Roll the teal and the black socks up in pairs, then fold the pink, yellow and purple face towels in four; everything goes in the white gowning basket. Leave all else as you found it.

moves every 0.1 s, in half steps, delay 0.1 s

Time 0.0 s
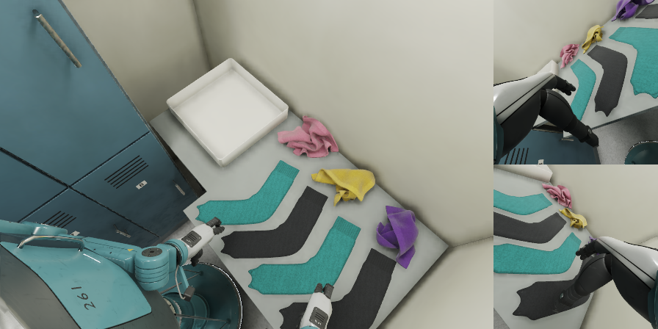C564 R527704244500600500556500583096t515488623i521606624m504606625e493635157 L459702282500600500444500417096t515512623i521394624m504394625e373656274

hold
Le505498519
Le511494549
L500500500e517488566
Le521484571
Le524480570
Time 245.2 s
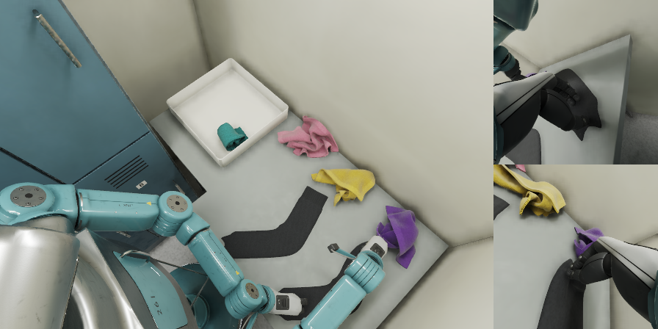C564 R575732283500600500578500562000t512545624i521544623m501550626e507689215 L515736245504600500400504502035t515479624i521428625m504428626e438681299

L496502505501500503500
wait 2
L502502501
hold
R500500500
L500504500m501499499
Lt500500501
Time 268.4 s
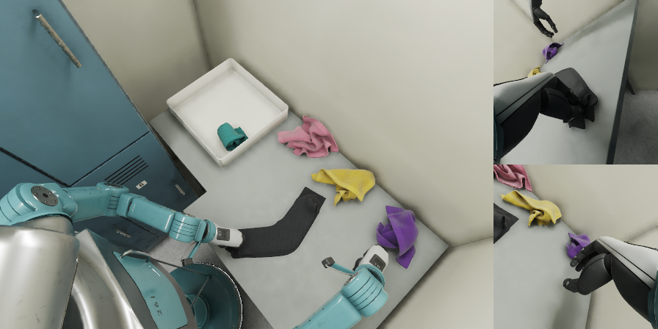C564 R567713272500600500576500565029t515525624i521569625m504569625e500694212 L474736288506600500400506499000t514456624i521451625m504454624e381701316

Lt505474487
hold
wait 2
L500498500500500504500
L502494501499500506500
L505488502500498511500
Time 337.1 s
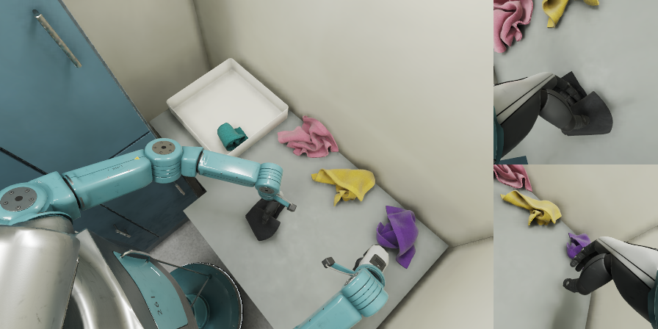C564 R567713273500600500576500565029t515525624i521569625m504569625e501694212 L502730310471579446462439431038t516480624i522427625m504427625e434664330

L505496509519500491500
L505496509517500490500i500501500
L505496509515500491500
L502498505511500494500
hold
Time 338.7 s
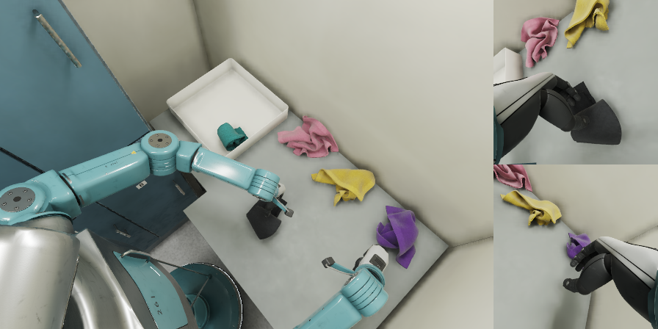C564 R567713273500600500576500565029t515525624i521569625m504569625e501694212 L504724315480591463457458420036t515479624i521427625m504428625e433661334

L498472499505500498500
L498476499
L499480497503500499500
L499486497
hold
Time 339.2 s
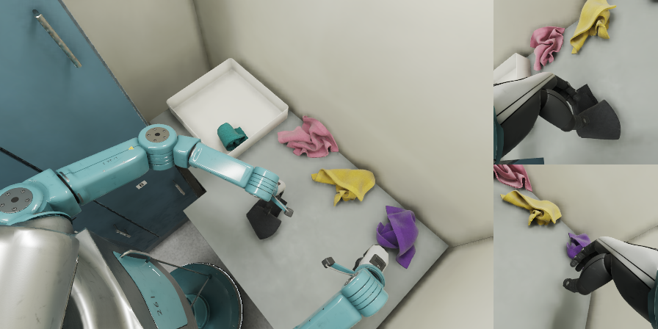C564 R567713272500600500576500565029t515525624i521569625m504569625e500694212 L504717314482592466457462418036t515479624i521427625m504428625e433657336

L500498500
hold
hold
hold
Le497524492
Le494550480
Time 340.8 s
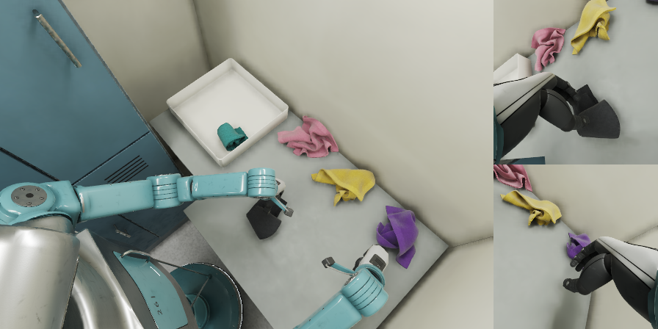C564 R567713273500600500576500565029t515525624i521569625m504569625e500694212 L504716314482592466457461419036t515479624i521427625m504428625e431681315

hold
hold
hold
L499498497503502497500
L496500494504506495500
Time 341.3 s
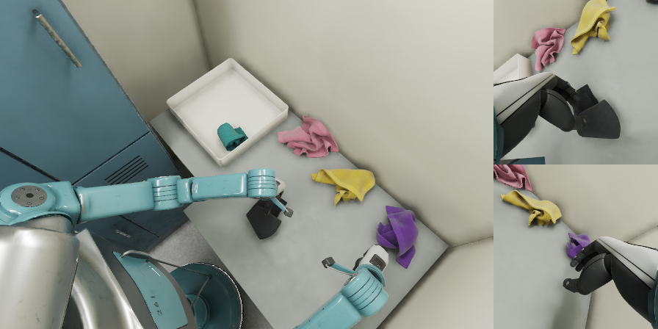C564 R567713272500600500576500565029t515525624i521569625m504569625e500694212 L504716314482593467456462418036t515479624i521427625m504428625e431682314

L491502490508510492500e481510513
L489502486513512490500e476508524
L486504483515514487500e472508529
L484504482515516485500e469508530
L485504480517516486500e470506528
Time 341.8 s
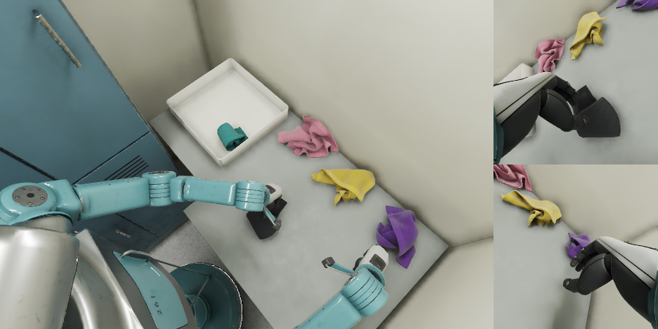C564 R567713273500600500576500565029t515525624i521569625m504569625e500694212 L502716311488597478445475420036t515479624i521427625m504428625e426684318

L485504480516516488500e471508520
L485504480515516487500e470512513
L483506479515516485500
L482506481517516486500
L485504480517518486500
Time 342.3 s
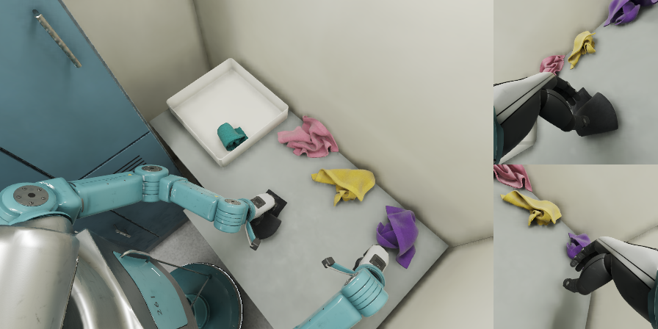C564 R567713273500600500576500565029t515525624i521569625m504569625e500694212 L498718306500600495431496427036t515479624i521427625m504428625e418687323

L485504480517518486500
L485506480517516486500
L484504482515514487500e471514501
L487504485512512488500e474514500
L490504489510510491500e480510500
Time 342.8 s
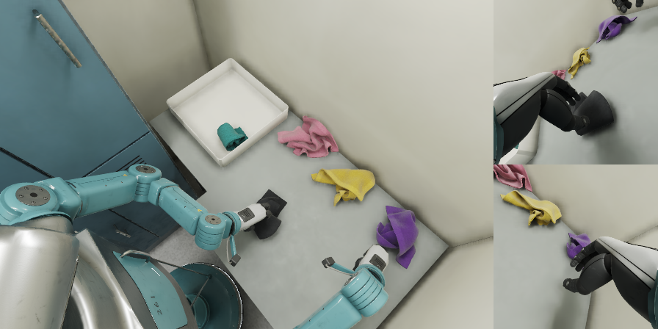C564 R567713273500600500576500565029t515525624i521569625m504569625e500694212 L494719302513599509422515439036t515479624i521427625m504428625e410690324

L494504493507506494500
L497502497503504497500
hold
hold
hold
L500504500501500498500t500501500i500499500m500499500
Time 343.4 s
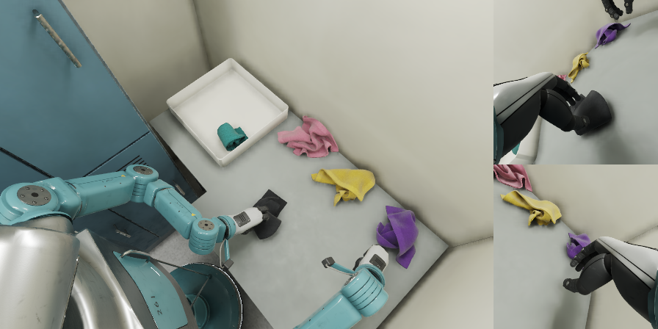C564 R567713273500600500576500565029t515525624i521569625m504569625e501694212 L493719301517598512420521443036t515479624i521427625m504428625e407692325

L500508500502500496500
L500516500505500493500
L498524499506498492500
L496530498507498488500
L498532499509500489500
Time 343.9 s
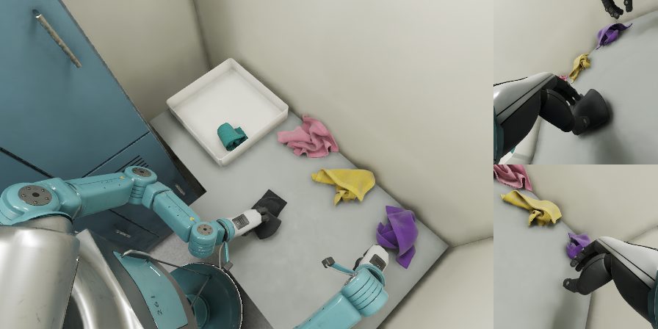C564 R567713273500600500576500565029t515525624i521569625m504569625e501694212 L493723301522596516422527443038t515480624i521427625m504427625e405693324

L498534499508500492500
L500534500
L500530500501500498500
L501526498e497500501
L498518499
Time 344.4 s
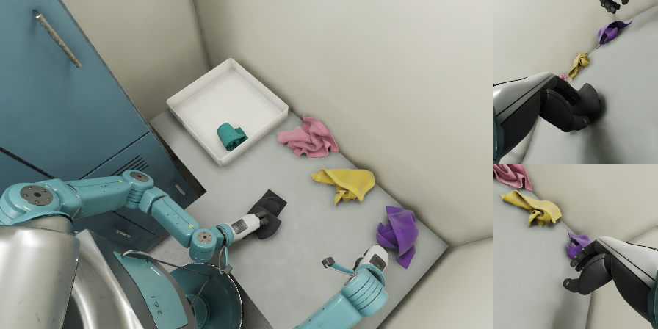C564 R567713273500600500576500565029t515525624i521569625m504569625e501694212 L493732301527594520424534445038t515480624i521427625m504427625e401696322

L500512500
hold
hold
hold
L500502500
Lm500500501
hold
Li500501501
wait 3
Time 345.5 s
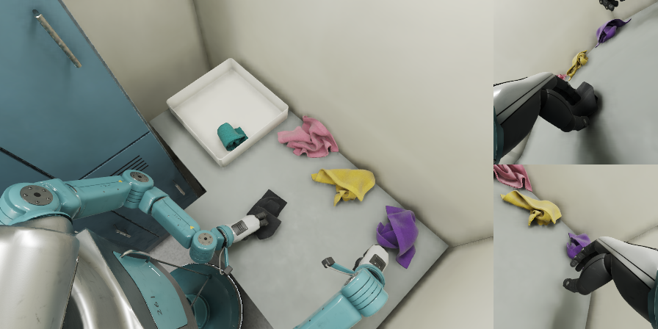C564 R567713273500600500576500565029t515525624i521569625m504569625e500694212 L493734301527594520424534445038t515480624i521427626m504426626e401696322

Li500500499
hold
Lt500496500i500507499m500505499
L502502501i500505500m500506500
L504502502t500496500i500505500
L504502502t500497500i500505500m500505500
L503504503t500497500i500505500m500506500
Lt500497500i500505500m500506500
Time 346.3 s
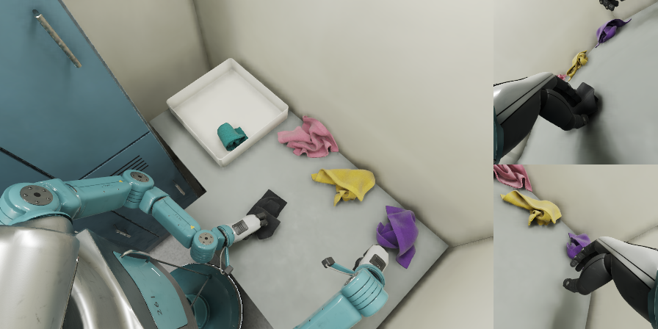C564 R567713273500600500576500565029t515525624i521569625m504569625e500694212 L493734301527594520424534445028t515475624i521433625m504432626e402695322

L501504503t500496500i500505500m500506500
L502504501t500496500i500506500m500506499
Lt500496500i500506500m500507499
L502504501t500496500i500507499m500506499
Lt500495500i500507499m500506499
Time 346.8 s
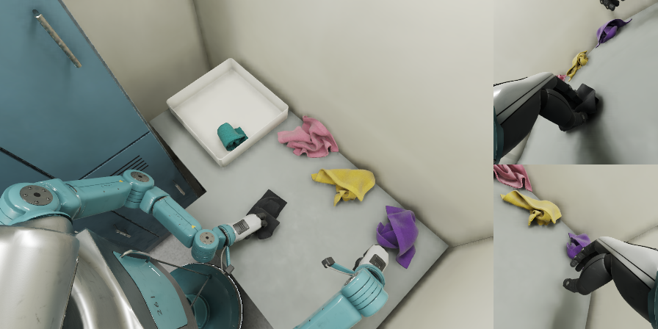C564 R567713272500600500576500565029t515525624i521569625m504569625e500694212 L494734302528594520424534445017t515471624i521440626m504439626e402695322

L499504502t500495500i500507500m500506500
Lt500494500i500506500m500506500
L499506502t500493500i500508499m500501500
Lt500492500i500509498
L499506502t501488496i499510496m501507497
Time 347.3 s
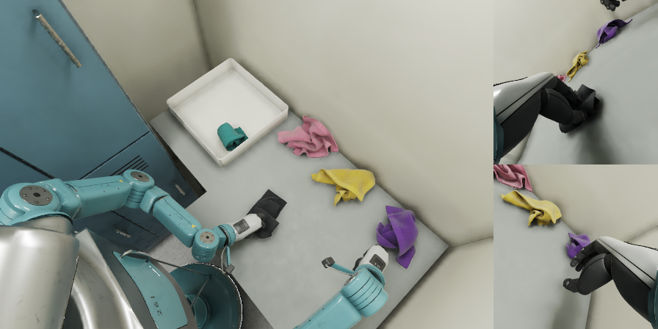C564 R567713272500600500576500565029t515525624i521569625m504569625e500694212 L494733302528594520424534445009t515469626i522445627m504443627e402695322

Lt502476491i498517493m501512496
Lt504466485i497522490m501515494
hold
Li495518491
Li497519490
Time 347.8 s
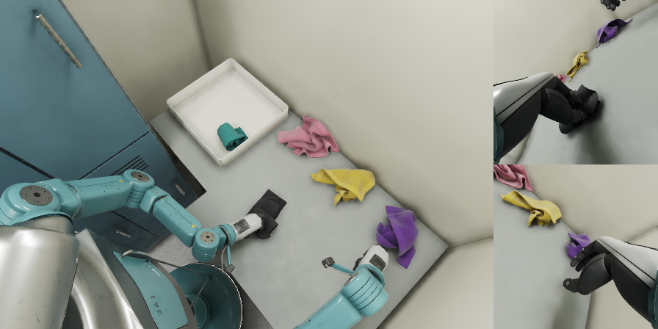C564 R567713272500600500576500565029t515525624i521569625m504569625e500694212 L495733302528594520424534445003t514468626i522452625m505449625e402695322

L499506502
hold
hold
Li497521490
hold
hold
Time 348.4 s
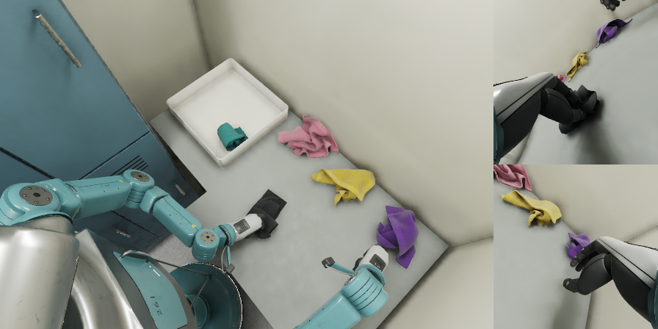C564 R567713272500600500576500565029t515525624i521569625m504569625e500694212 L495733302528594520424534445002t514467625i522450626m505449625e402695322

L496506498499500502500m500510495
L492504492498500504500
L488504484496498505500t504466486
L482502477495498507500
L479500473494498508500
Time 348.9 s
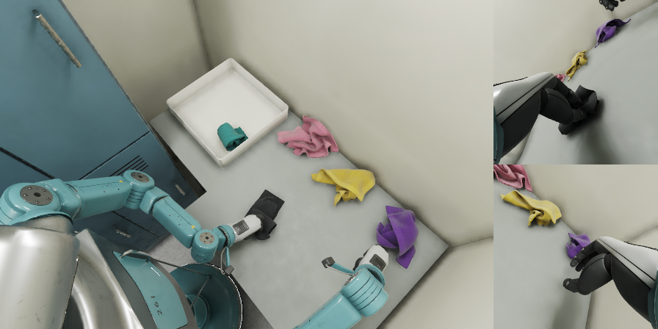C564 R567713273500600500576500565029t515525624i521569625m504569625e500694212 L493733300526595519424532444002t514467625i522451625m503449625e402696321

L481498474493498510500
L485494478493498510500
L489494484493498510500
L494492493492496509500
L498490499489494510500t504466485
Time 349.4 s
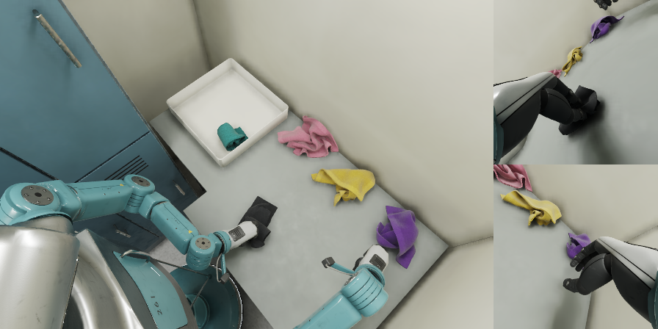C564 R567713273500600500576500565029t515525624i521569625m504569625e501694212 L489732294518597514422523441002t514467625i522451625m503449625e403697318

L503486503487492514500
L505484504486492516500e526490500
L506484507486492516500
L507482510486492516500
L507484510486492516500
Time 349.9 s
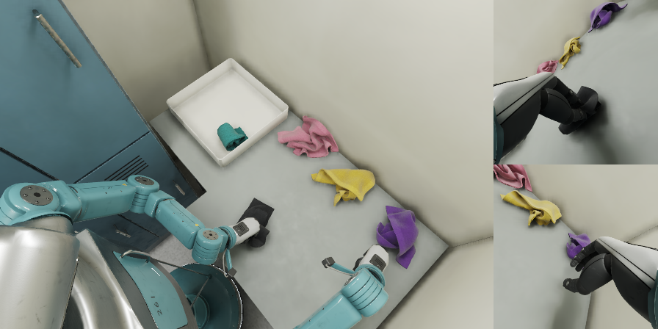C564 R567713273500600500576500565029t515525624i521569625m504569625e500694212 L489729295505600504425506434002t514467625i522451625m503450625e407695318

L509486510486492516500
L509490510485492515500
L507492510485494515500
L506494511485494515500
L508496512485494515500i497520490
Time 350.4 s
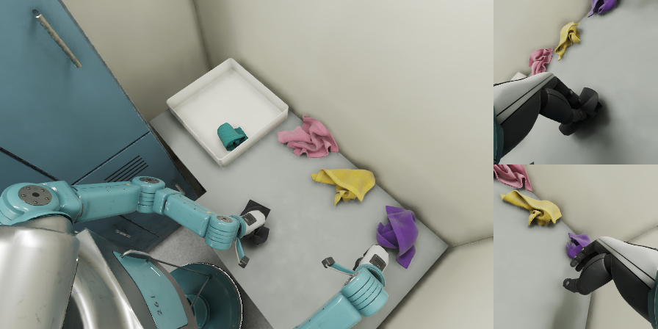C564 R567713273500600500576500565029t515525624i521569625m504569625e500694212 L490725297491599490430486430001t514467625i522451625m503450625e414693316

L506498511483494514500e521482511
L507496510484494512500e523476523
L508496512485492513500e522472525
L508498512483492514500e522472520
L508498512483494514500m502509496e519470521
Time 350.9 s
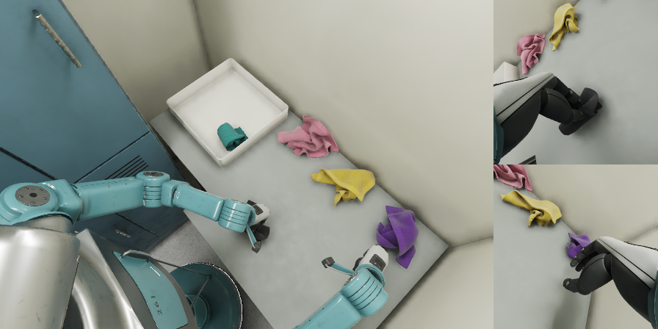C564 R567713273500600500576500565029t515525624i521569625m504569625e500694212 L491724299479594475437467429001t514467625i521452625m503450624e419688320

L506498511483494514500e519472521
L508500512483494514500e520472520
L508500512484494512500e519472517
L508500512484494512500e518470514
L505502513483494514500e518470514
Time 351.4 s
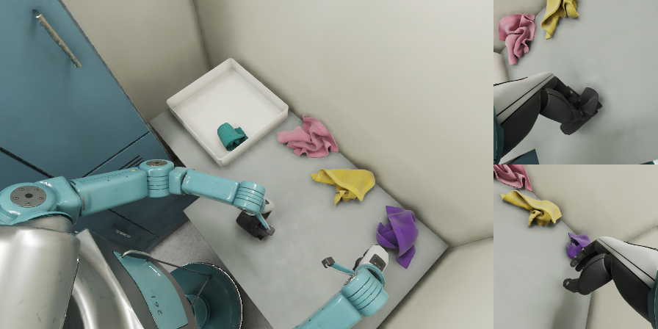C564 R567713273500600500576500565029t515525624i521569625m504569625e501694212 L493724301469586459447448433001t514467625i521452625m504450625e425681325

L505502513484492512500e517472512
L506504511484492512500e516476509
L506506511482492512500e516482503
L506508511483492510500
L505508513483492510500
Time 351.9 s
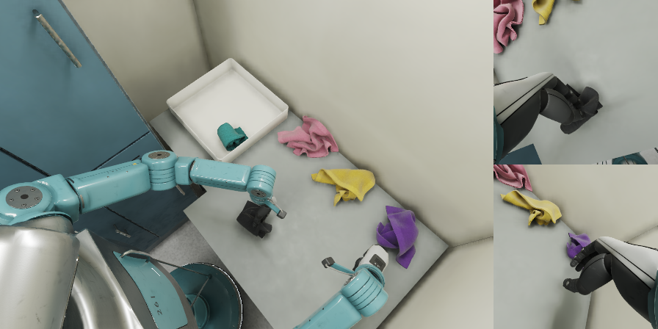C564 R567713272500600500576500565029t515525624i521569625m504569625e500694212 L494724304462574444459432439001t513467625i521452625m504450625e429674327

L505508513482492512500
L507510514482492512500
L509510515485492509500
L509510515491492505500
L509508519499492502500
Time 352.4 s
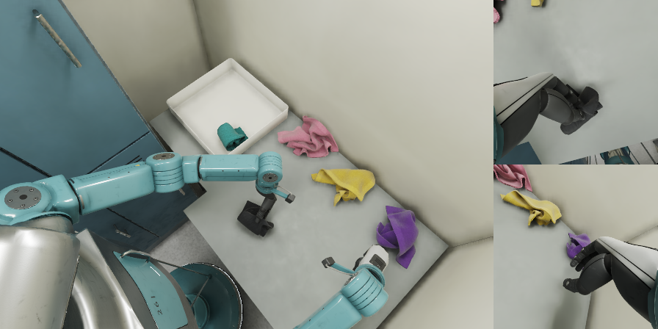C564 R567713273500600500576500565029t515525624i521569625m504569625e501694212 L496726307460560430470420448001t513467625i521452625m504450625e434671324

L510510522503492499500
L512510523503492499500
L514510523501494498500e518476495
L513508521500494500500e520474494
L508506517e516480494
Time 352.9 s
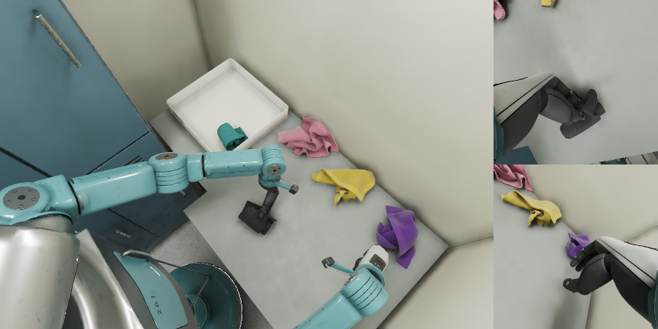C564 R567713273500600500576500565029t515525624i521569625m504569625e501694212 L499729312465559427474419447001t513467625i521452625m504450625e438667322

L506504511502496501500e509488495
L504502506503498499500e503494497
Le500498500
hold
hold
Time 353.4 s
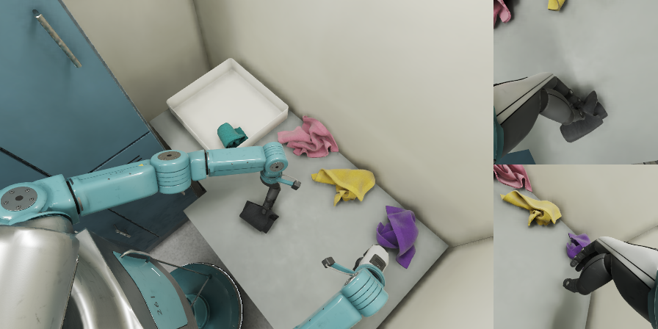C564 R567713273500600500576500565029t515525624i521569625m504569625e500694212 L501730315467560427475420445001t513467625i521452625m504450625e441663321

hold
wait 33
L499500502500496500500
L496500505500490500500
L492500508503482499500
L490500509503478499500
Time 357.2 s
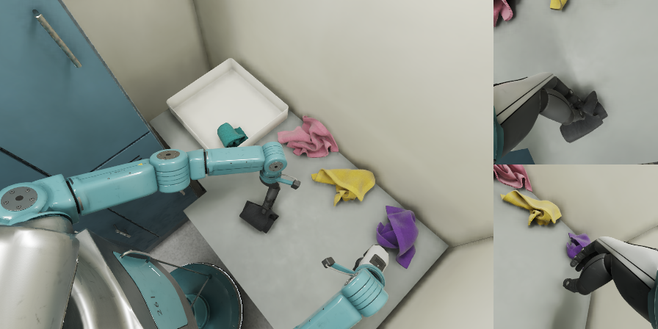C564 R567713272500600500576500565029t515525624i521569625m504569625e500694212 L500730315470560426477420444001t513467625i521452625m504450625e439664323

L490500507500482500500m500510495
L494500504500488500500
L497502501500492500500
Lt506465485i497520490
hold
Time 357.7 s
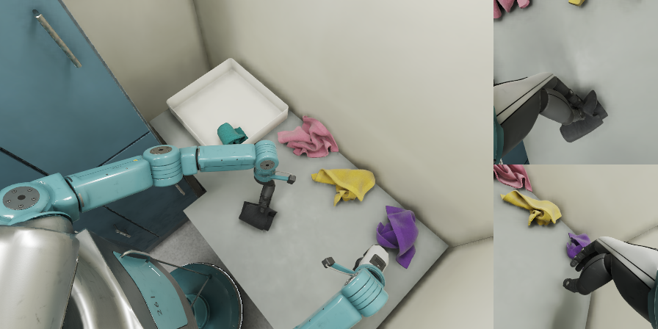C564 R567713272500600500576500565029t515525624i521569625m504569625e500694212 L499730317481561423485421441001t512467625i521452625m502451625e432669328

hold
L500500504510502498500i497519490
L498500510518502495500t505476491i498509495m502502497
L497500512520500494500t503497498i500489502m502487501
L501498512519500495500t503513500i500477501m502480501
